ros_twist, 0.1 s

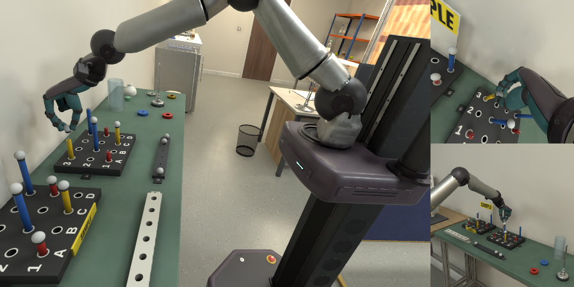R 738 -80 977, 0 0 -100, 100 -1 0, 9, tips 15 34 124, 24 58 126, 6 58 125, -10 43 56, -22 42 50. Base. Camera 455 516 1283, -17 -87 -47, -98 11 15

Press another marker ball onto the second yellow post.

twist: {linear: {x: 0.000, y: 0.000, z: 0.000}, angular: {x: 0.00, y: 0.00, z: 0.00}}
gripper: {position: 0.000}
thumb: {thumb_x: 0.000, thumb_y: 0.000, thumb_z: 0.000}
index: {index_x: 0.000, index_y: 0.000, index_z: 0.000}
middle: {middle_x: 0.000, middle_y: 0.000, middle_z: 0.000}
ring: {ring_x: 0.000, ring_y: 0.000, ring_z: 0.000}
little: {little_x: 0.000, little_y: 0.000, little_z: 0.000}
cmd_vel: {linear: {x: 0.000, y: 0.000}, angular: {z: 0.00}}
